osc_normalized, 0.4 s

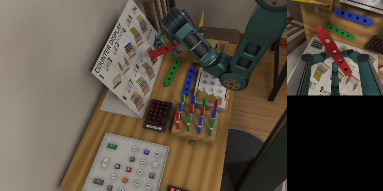R 412 -43 187, 33 -5 -94, -6 100 -8, 30, tips 0 -22 151, 23 13 152, -18 11 150. Base. Camera -15 578 936, 41 -41 -82, -81 -58 -11

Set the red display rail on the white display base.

[0.000, 0.000, 0.000, 0.000, 0.000, 0.000, 0.80, 0.000, 0.000, 0.000, 0.000, 0.000, 0.000, 0.000, 0.000, 0.000, -0.322, 0.000, 0.002]
